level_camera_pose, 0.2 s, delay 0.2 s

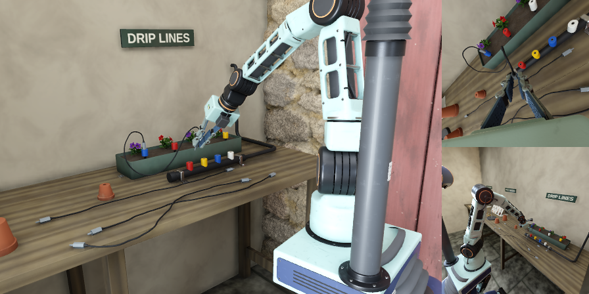R -79 315 1209, -51 74 43, 85 38 37, 13. Base. Camera 471, -1 27 96, 100 2 0
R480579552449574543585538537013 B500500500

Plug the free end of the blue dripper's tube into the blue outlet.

R496583574468576557590506543000
